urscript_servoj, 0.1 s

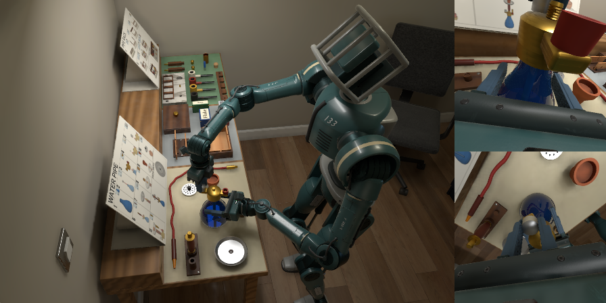R joints 79 3 -81 60 76 -91 -89, 540 14 193, 0 0 -100, -58 -82 0, 27. L joints 18 25 -59 96 -50 -31 -97, 508 23 94, 89 -40 -20, -41 -91 0, 76. Torso joints 480. Base. Camera 563 926 1291, -9 -70 -71, -99 13 0
servoj([1.3777, 0.0474, -1.4168, 1.0402, 1.3299, -1.5927, -1.5502]) # right
rq_move(193) # right
servoj([0.3055, 0.4398, -1.0343, 1.6746, -0.8726, -0.5410, -1.6928]) # left
rq_move(80) # left
set_torso([0.480])
set_base([0.000, 0.000, 0.0000])

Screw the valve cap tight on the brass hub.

servoj([1.3630, 0.0438, -1.3954, 1.0382, 1.3047, -1.6039, -1.0301]) # right
rq_move(255) # right
servoj([0.3049, 0.4371, -1.0335, 1.6674, -0.8751, -0.5391, -1.6894]) # left
rq_move(99) # left
